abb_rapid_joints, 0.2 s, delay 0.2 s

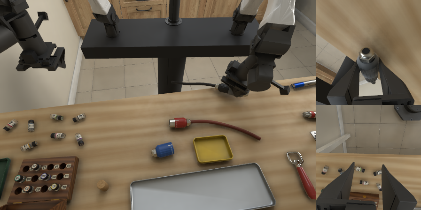R joints -21 22 87 69 91 -23, 370 -439 939, 3 -4 -100, -4 100 -4, 56. L joints 13 34 97 63 79 -107, 402 227 822, -26 -14 -96, 85 -50 -15, 39. Camera 833 -88 1344, -58 0 -82, 1 100 -1
T_ROB_R: MoveAbsJ [-20.5,21.8,86.8,69.1,91.5,-22.9], vmax, fine, tool0;
T_ROB_R: g_MoveTo 56.0;
T_ROB_L: MoveAbsJ [13.2,33.6,96.5,62.7,78.6,-107.5], vmax, fine, tool0;
T_ROB_L: g_MoveTo 38.9;

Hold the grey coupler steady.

T_ROB_R: MoveAbsJ [-4.1,4.7,101.3,59.3,90.0,-28.7], vmax, fine, tool0;
T_ROB_R: g_MoveTo 42.0;
T_ROB_L: MoveAbsJ [14.2,28.1,89.7,72.0,76.2,-102.6], vmax, fine, tool0;
T_ROB_L: g_MoveTo 28.9;
